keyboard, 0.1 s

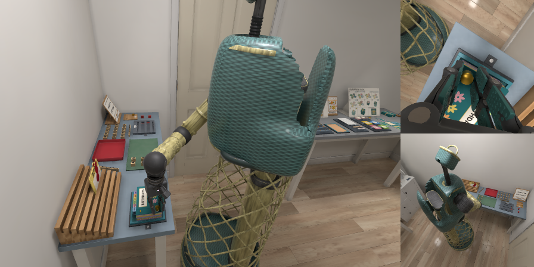R -126 719 611, 0 100 0, -89 0 -45, 24. Base. Camera 1596, 4 50 87, 100 -8 0

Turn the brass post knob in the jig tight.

> q7 z9
